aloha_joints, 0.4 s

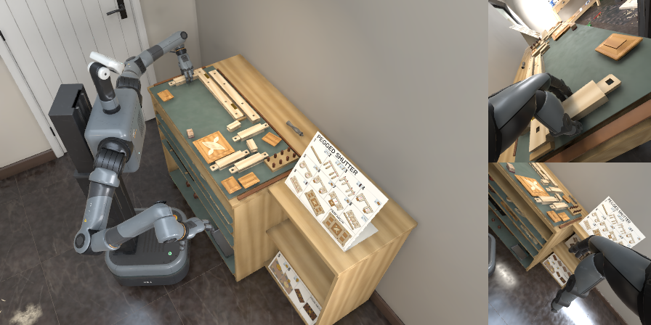R joints -21 56 46 125 97 -94 -34, 373 -449 1005, 1 -1 -100, 70 72 0, 96, tips 17 -13 122, 29 106 123, 6 107 125, -18 107 121. L joints -18 70 33 59 104 -102 -102, 258 698 860, 1 -1 -100, -49 87 -1, 54, tips 17 -11 124, 27 -81 125, 6 -82 125, -13 -41 64. Torso joints 627. Base. Camera 534 -1190 2294, 2 65 -76, 100 -4 0
[-0.320, 1.217, 0.584, 1.025, 1.808, -1.777, -1.778, 0.56, 0.017, -0.011, 0.124, 0.027, -0.081, 0.125, 0.006, -0.082, 0.125, -0.013, -0.041, 0.064, -0.368, 0.973, 0.810, 2.178, 1.693, -1.647, -0.589, 1.00, 0.017, -0.013, 0.122, 0.029, 0.106, 0.123, 0.006, 0.107, 0.125, -0.018, 0.107, 0.121, 0.627, 0.000, 0.000, 0.000]

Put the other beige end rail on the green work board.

[-0.344, 1.223, 0.612, 1.052, 1.818, -1.787, -1.757, 0.55, 0.017, -0.012, 0.124, 0.027, -0.081, 0.125, 0.006, -0.082, 0.124, -0.013, -0.041, 0.066, -0.368, 0.972, 0.811, 2.178, 1.693, -1.647, -0.591, 1.00, 0.017, -0.013, 0.122, 0.029, 0.106, 0.124, 0.006, 0.107, 0.125, -0.018, 0.107, 0.121, 0.627, 0.000, 0.000, 0.000]
